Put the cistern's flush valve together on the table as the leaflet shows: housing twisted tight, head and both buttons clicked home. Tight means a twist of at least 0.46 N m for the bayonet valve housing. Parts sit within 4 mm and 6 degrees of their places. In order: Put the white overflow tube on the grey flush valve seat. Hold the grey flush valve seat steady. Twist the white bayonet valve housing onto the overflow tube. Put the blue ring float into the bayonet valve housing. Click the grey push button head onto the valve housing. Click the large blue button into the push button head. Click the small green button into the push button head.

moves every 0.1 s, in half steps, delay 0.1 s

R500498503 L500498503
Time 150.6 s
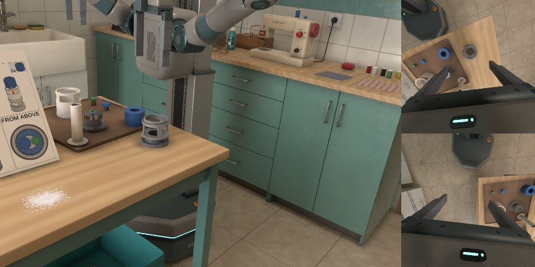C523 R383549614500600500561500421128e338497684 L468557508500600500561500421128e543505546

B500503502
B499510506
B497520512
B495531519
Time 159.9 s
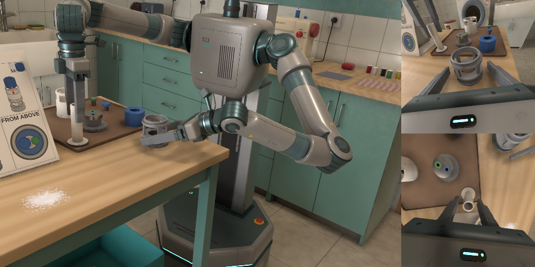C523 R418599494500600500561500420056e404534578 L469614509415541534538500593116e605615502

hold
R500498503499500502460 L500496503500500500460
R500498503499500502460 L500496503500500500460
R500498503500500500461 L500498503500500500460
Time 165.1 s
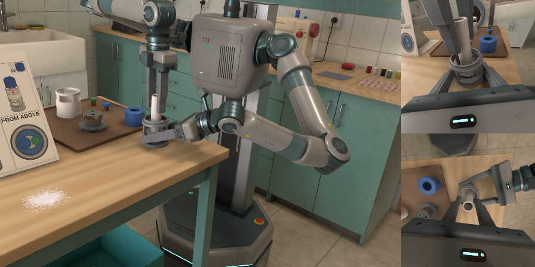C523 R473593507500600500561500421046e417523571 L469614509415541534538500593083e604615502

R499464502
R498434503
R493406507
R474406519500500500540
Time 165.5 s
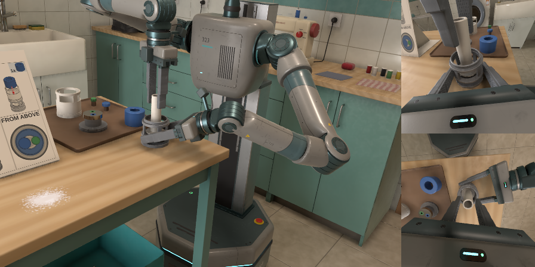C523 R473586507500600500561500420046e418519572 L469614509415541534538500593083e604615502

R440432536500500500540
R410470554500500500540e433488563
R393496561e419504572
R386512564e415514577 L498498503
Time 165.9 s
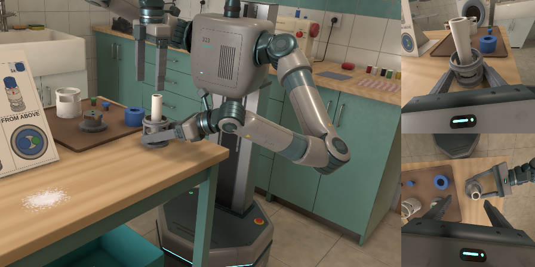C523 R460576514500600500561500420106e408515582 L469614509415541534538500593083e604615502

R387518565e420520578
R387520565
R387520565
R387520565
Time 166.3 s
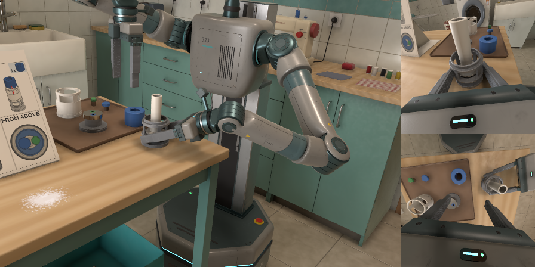C523 R443579523500600499561499421106e394518597 L469614509415541534538500593083e604615502

R387518565
R387518565
R387518565e450528584
R389520563e454524588
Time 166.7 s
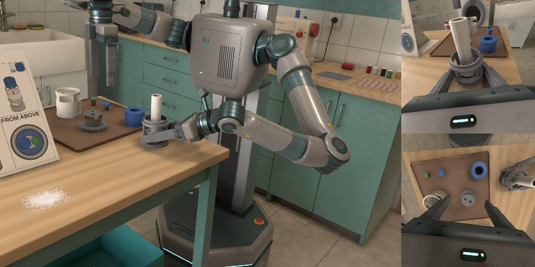C523 R421583536500600500561500421106e384524612 L469614509415541534538500593083e604615502

R389518563
R391520563
R393524561
R411530552
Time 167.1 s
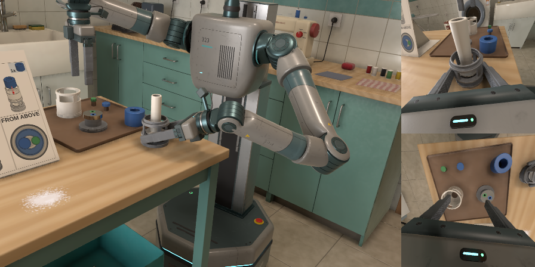C523 R404586545500600500561499421106e377529627 L469614509415541534538500593083e604615502

R441538534
R470534518
R490522507
hold
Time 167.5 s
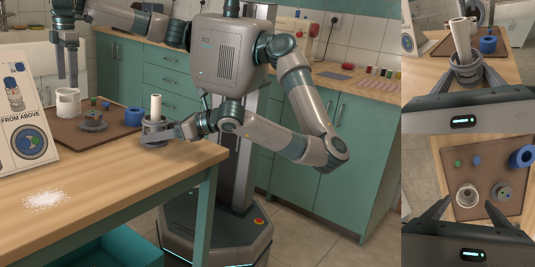C523 R394592550500600500561500421106e374533633 L469614509415541534538500593083e604615502

hold
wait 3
R503498500
hold
R503498500
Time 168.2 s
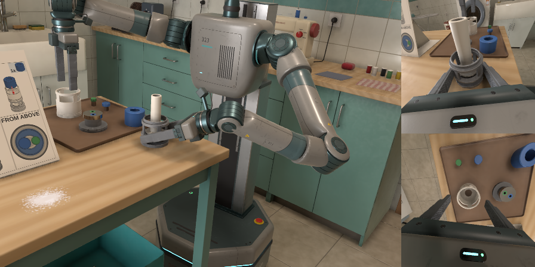C523 R394593550500600500561500420106e375533633 L469614509415541534538500593083e604615502

hold
hold
R504520501
R504542501e497516498
R503566502e495526497
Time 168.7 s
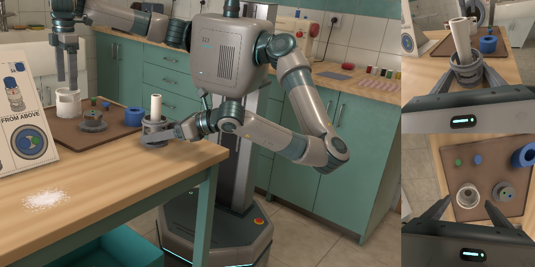C523 R394596550500600500561500420106e374535633 L469614509415541534538500593083e604615502

R502576501e494532498
R502572501e494534498
R502560501e495532497
R502536501e498518496
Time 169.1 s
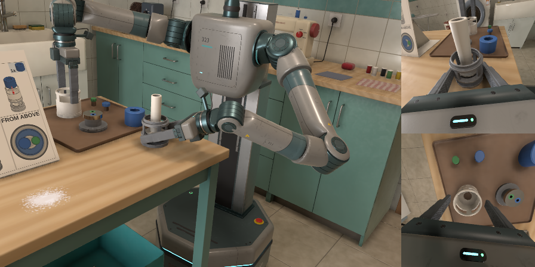C523 R394607550500600500561500420106e373540633 L469614509415541534538500593083e604615502

R502516501
hold
R502498501500500500460
R502498501500500500460
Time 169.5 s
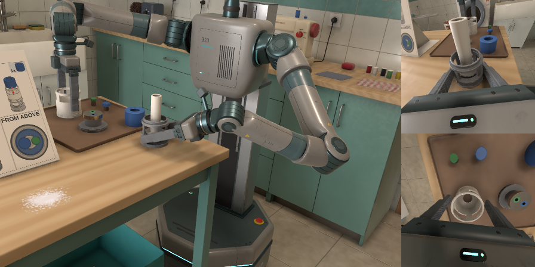C523 R394610550500600500561500421092e373541632 L469614509415541534538500593083e604615502

R502498501500500500460
R502498501500500500490
R502498501500500500490
R502498501500500500490
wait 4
R502472501
R508446499
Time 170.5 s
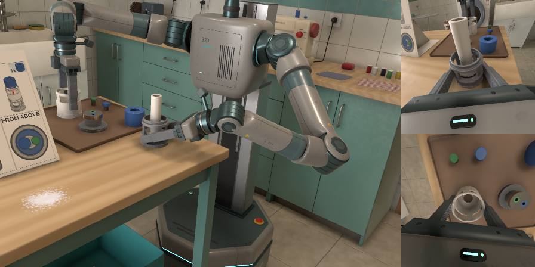C523 R394610550500600500561500420080e373540632 L469614509415541534538500593083e604615502

R533420484499496502500
R561414470500494500500
R590420453500490500500e528452429
R606432445500488500500e536452415
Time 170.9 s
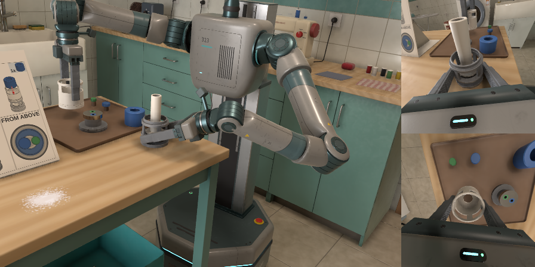C523 R402596545500600500563500422080e376534626 L469614509415541534538500593083e604615502

R616440440500486500500e543452408
R619444440500486500500
R617444439498486499500
R616446440498486499500
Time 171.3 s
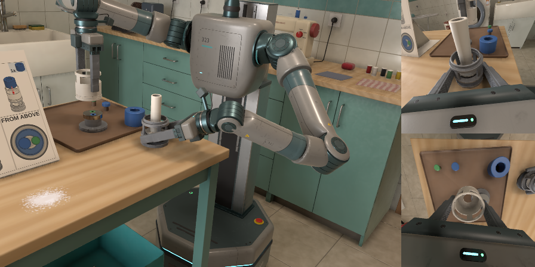C523 R422586535500600500569500428080e384525610 L469614509415541534538500593083e604615502

R616446440498486499500
R616446440500486500500e573460407
R617446439500486500500e579460409
R617446439500486500500e584462413
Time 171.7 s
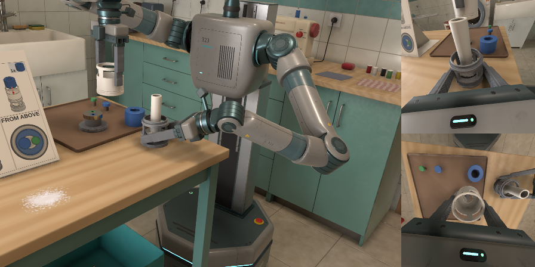C523 R439579525500600500574500433080e396519595 L469614509415541534538500593083e604615502

R616444440498486499500e589464416
R615446442498488499500
R615454442498488499500
R608466445498488499500
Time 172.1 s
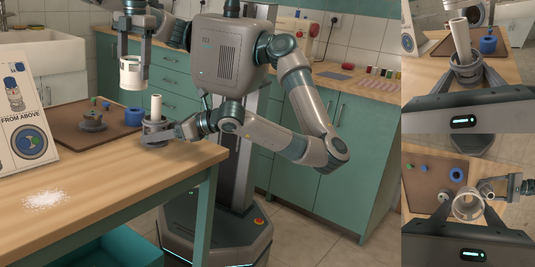C523 R462569513500600500580500440080e412513581 L469614509415541534538500593083e604615502

R582496458
R549522476
R520528492497498500500
hold
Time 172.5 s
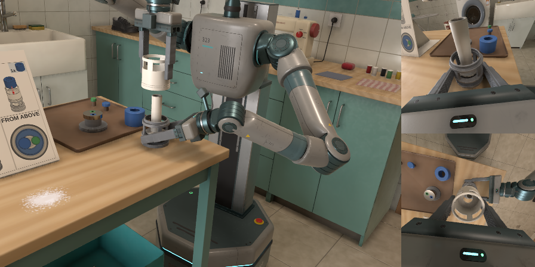C523 R473569507500600500582500443080e420513573 L469614509415541534538500593083e604615502

hold
hold
hold
hold
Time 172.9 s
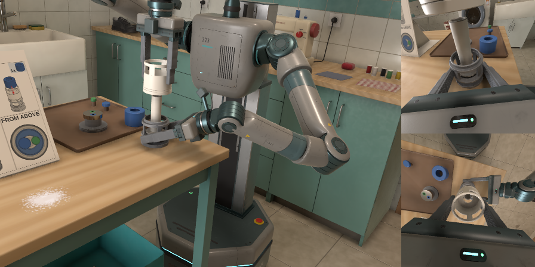C523 R473571507500600499582500443080e420514573 L469614509415541534538500593083e604615502

hold
R498498503
R497498505
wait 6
R499514502
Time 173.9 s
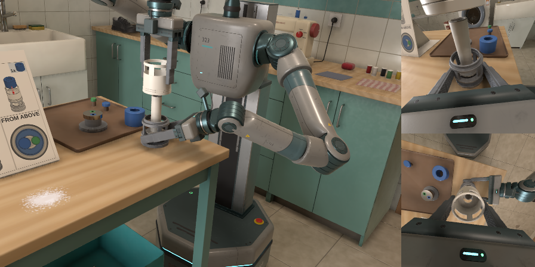C523 R473571507500600499582500443080e420514573 L469614509415541534538500593083e604615502

R499530502501500498500
R496542502
R498544503
R498548503
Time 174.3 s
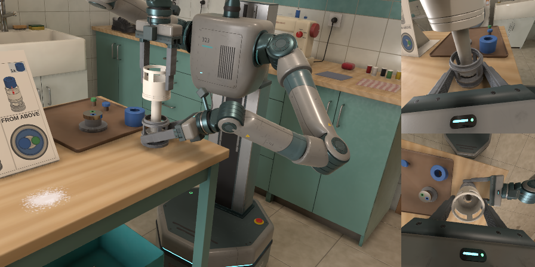C523 R473577507500600500582500443080e419517572 L469614509415541534538500593083e604615502

R500554503e493526493
R500558503
R500558503
R499548504
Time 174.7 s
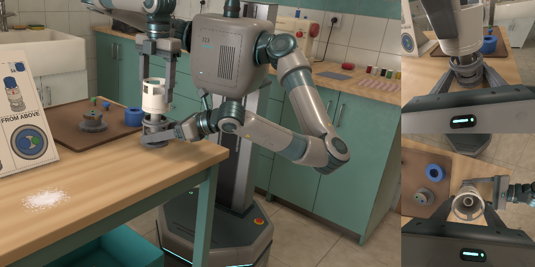C523 R473587507500600500582500443080e417522571 L469614509415541534538500593083e604615502

R498536503
R498526503
R500522503
R500514503
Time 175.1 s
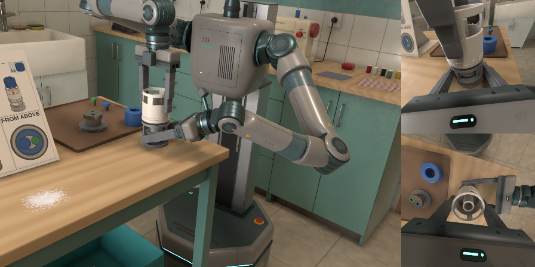C523 R473593507501600500582500443080e416525571 L469614509415541534538500593083e604615502

hold
hold
R499506502500522500500
R499506502500546500500
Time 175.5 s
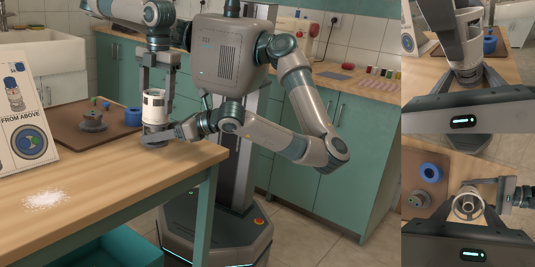C523 R473593507500600500581500441080e416525571 L469614509415541534538500593083e604615502

R499506502500576500500
R499506502500598500500e508480503
R499506502500614500500
R499506502500622500500
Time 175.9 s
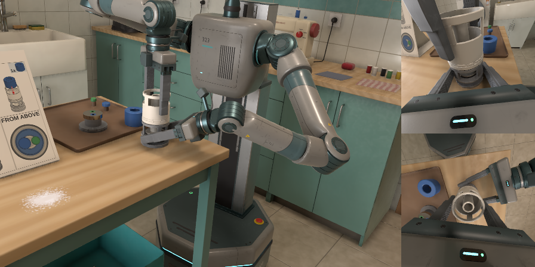C523 R473593507500600500532500405080e417521572 L469614509415541534538500593083e604615502

R499506502500624500500
R499506502500620500500
R499504502500604500500
R499504502500586500500e512480501
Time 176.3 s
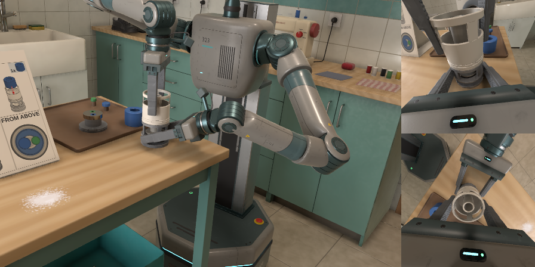C523 R473593507500600500467500406080e419517572 L469614509416541535538500592083e604615502

R499504502500566500500
R499504502500550500500
R499504502500536500500
R499504502500526500500
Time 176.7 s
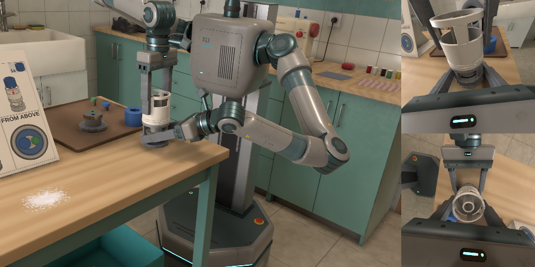C523 R473593507500600500444500417080e420514573 L469614509416541535539500592083e604615502

R499504502500518500500
hold
hold
R497502500
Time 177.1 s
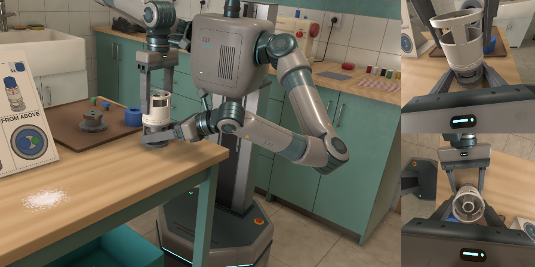C523 R473593507500600500441500419080e420514573 L469614509416541537540500592083e603615502

hold
hold
R497504500500508500516
hold
hold
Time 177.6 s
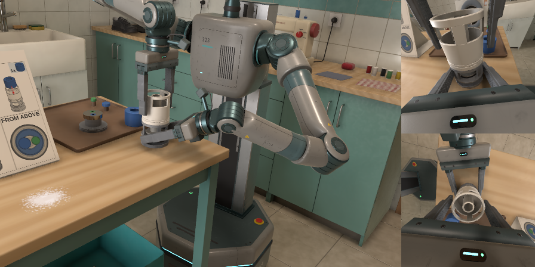C523 R473594507500600500439501421096e420514573 L469614509415541534538500593083e604615502

hold
R500482503
R500460503
R499426504
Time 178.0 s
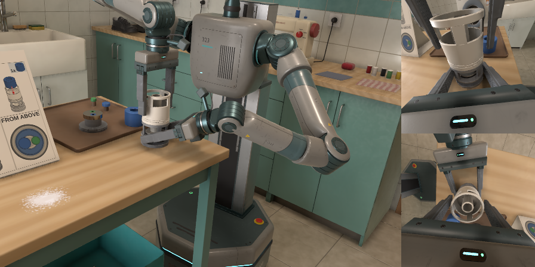C523 R473590507500600500438500422096e420513573 L469614509415541534538500593083e604615502

R498396506
R487400525500500500494
R465436559e466462552
R444484588
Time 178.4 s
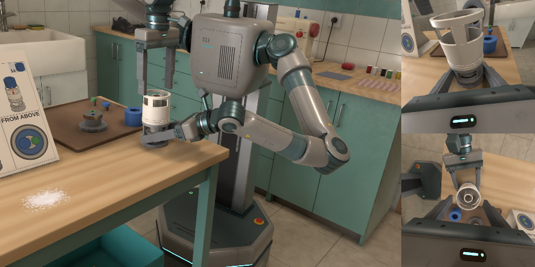C523 R470576512500600500438500422090e419506579 L469614509415541534538500593083e604615502

R433520604500500500500
R431542610
R434554610
R439570599e424530571
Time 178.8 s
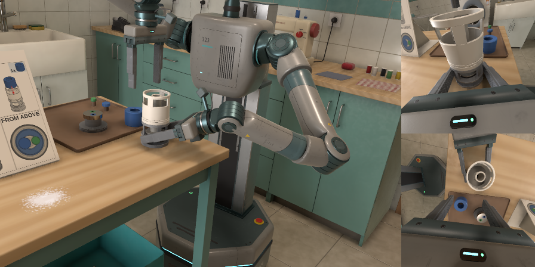C523 R459582528500600499438500421090e404506593 L469614509415541534538500593083e604615502

R449586582
R464592560
R482582536
R493558517
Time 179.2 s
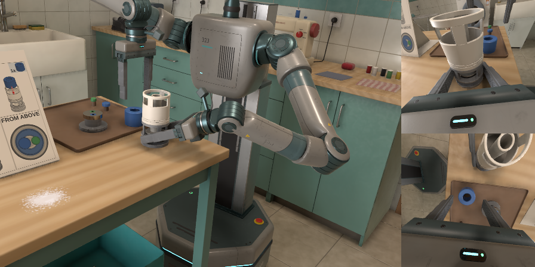C523 R452599540500600500438500421090e395513600 L469614509415541534538500593083e604615502

R497530508
hold
R500502503
hold
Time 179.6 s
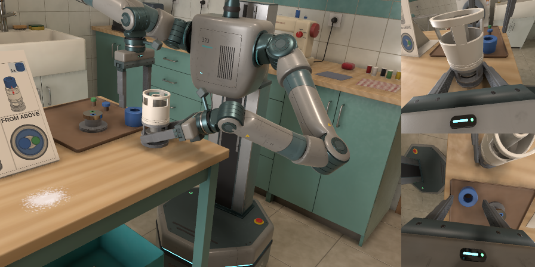C523 R452601540500600500438500421090e394515600 L469614509415541534538500593083e604615502

hold
R500498503
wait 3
R502498501
hold
hold
R500498503
hold
R500500503
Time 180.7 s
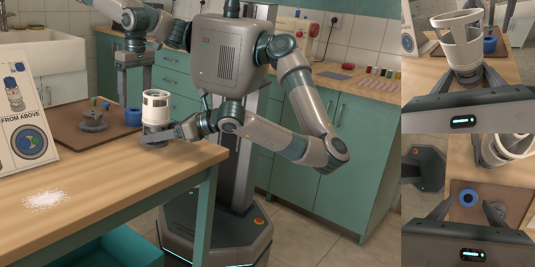C523 R452601540500600500438500421090e394515600 L469614509415541534538500593083e604615502

R500512503
R500526503
R500536503
R500534503
R500524503
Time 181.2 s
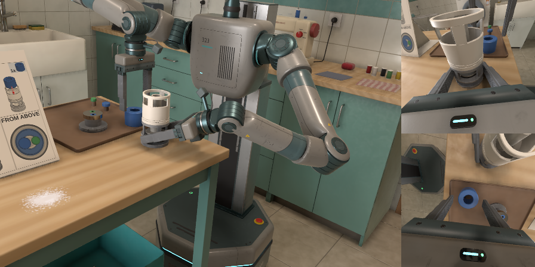C523 R452606540500600500438500421090e394518598 L469614509415541534538500593083e604615502

hold
hold
R500498503498500499460
R500498503498500499460
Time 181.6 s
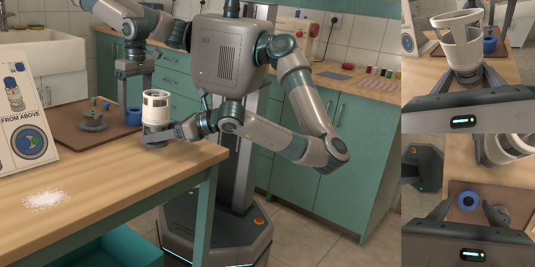C523 R452608540500600500438500421088e393519598 L469614509415541534538500593083e604615502

R500498503500500500460
R500498503500500500460
R500498503499500502490
R499498502499500502490
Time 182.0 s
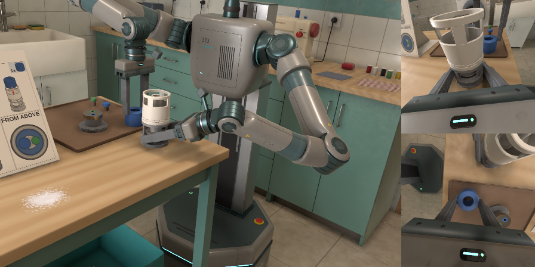C523 R452608540500600500438500421064e393519598 L469614509415541534538500593083e604615502

R499498502500500500490e502498497
Re502498497
hold
hold
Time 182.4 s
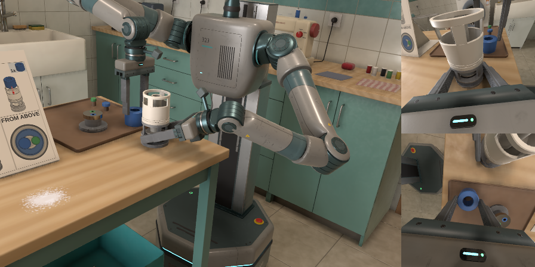C523 R452608540500600500438500421064e394518598 L469614509415541534538500593083e604615502

R500498503
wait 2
R500474503
R500448503
R500412500
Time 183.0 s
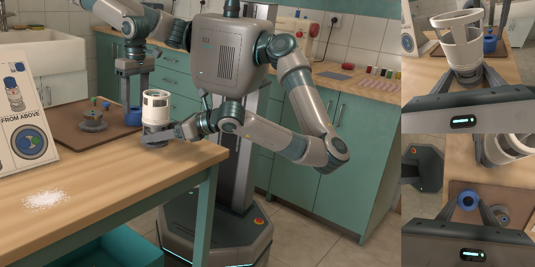C523 R452603540500600500438500421064e394517599 L469614509415541534538500593083e604615502

R502390501e514448522
R500372503e517438527
R502368501e521438525
R507368493
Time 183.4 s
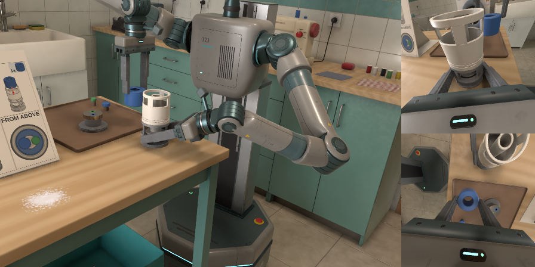C523 R452584540500600500438500421064e396507604 L469614509415541534538500593083e604615502

R516374477
R535394451
R550420427
R562452407e582480416
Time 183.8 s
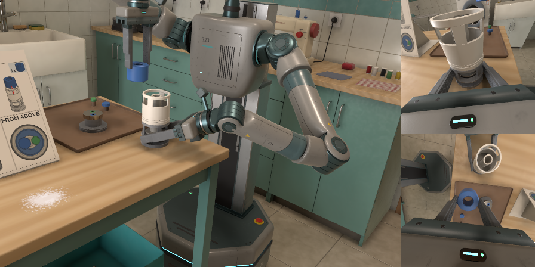C523 R457565533501600500438501421064e404499600 L469614509415541534538500593083e604615502

R570478395
R571494393
R568502398
R551514421
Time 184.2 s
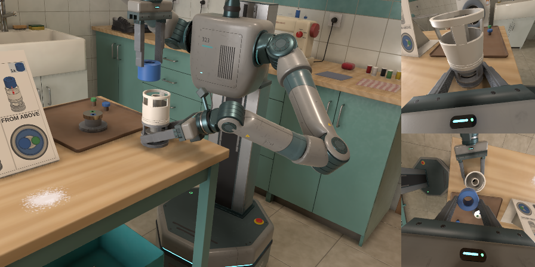C523 R470563512500600501438501421064e420499584 L469614509415541534538500593083e604615502

R533526450
R515522476
R505512493
hold
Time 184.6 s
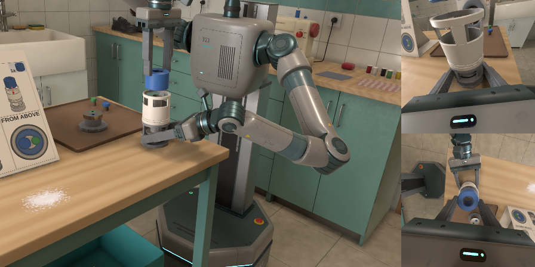C523 R473566507500600500438500421064e425501578 L469614509415541534538500593083e604615502

hold
hold
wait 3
R499514502
R499528502
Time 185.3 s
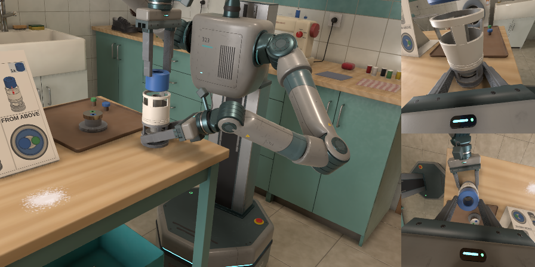C523 R473567507500600500438500421064e425501578 L469614509415541534538500593083e604615502

R499538502
R499540502
R498544503e496516492
R499548504e496518492
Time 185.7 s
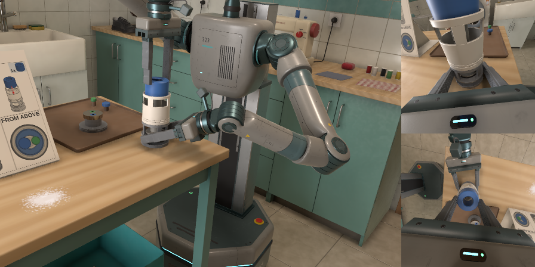C523 R473574507500600500438500421064e423505577 L469614509415541534538500593083e604615502

R499542504e496518492
R500532503e494520491
R499518502
hold
